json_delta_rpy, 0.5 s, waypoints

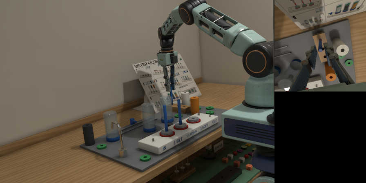R 635 -222 1001, 0 0 -100, -1 -100 0, 24. Base. Camera -394 953 1353, 72 -66 -22, -69 -72 -11

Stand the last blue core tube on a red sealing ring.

{"arm": {"position": {"x": 0.3, "y": 0.0, "z": -12.3}, "rotation": {"roll": -0.1, "pitch": -0.1, "yaw": 0.0}}, "base": {"forward": -0.2, "left": 0.0, "turn_left": 0.0}}
